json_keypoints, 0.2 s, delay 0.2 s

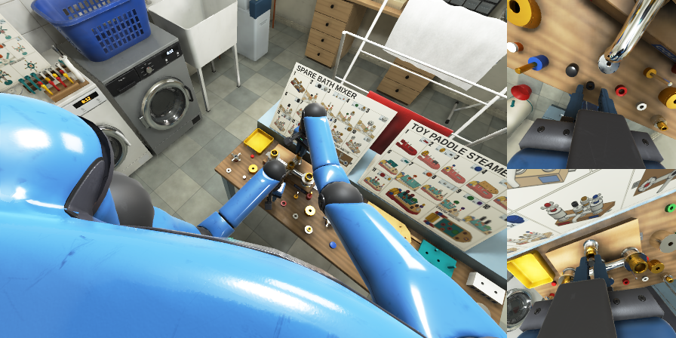R 616 29 119, 0 0 -100, -46 -89 1, 13. L 407 85 42, 0 0 -100, 2 -100 0, 31. Base. Camera 90 25 868, 44 18 -88, 39 -92 0
{"right": {"points": [616.4, 29.9, 239.2, 623.6, 44.1, 119.1, 608.4, 14.5, 119.3]}, "left": {"points": [407.2, 85.2, 161.5, 407.8, 59.7, 41.5, 406.9, 110.6, 41.5]}, "base": [0.0, 0.0, 0.000]}

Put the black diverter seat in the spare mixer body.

{"right": {"points": [617.1, 31.2, 230.7, 623.3, 43.6, 110.6, 610.0, 17.6, 110.8]}, "left": {"points": [409.5, 88.0, 136.2, 412.7, 62.8, 16.2, 406.2, 113.3, 16.2]}, "base": [-0.1, 0.0, 0.000]}
